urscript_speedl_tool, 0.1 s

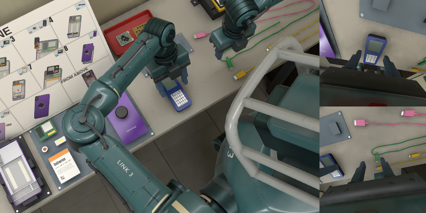R 189 986 507, 0 100 0, 86 0 50, 43. L 39 1022 415, 19 94 -29, 85 -1 52, 64. Base. Camera 1059, 0 94 33, 100 0 0

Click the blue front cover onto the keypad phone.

speedl(in_tool([0.000, 0.000, 0.000, 0.00, 0.00, 0.00]), a=5) # right
rq_move(155) # right
speedl(in_tool([-0.097, -0.041, -0.116, 0.00, 0.00, 0.00]), a=5) # left
rq_move(107) # left
set_base([0.000, 0.000, 0.00])
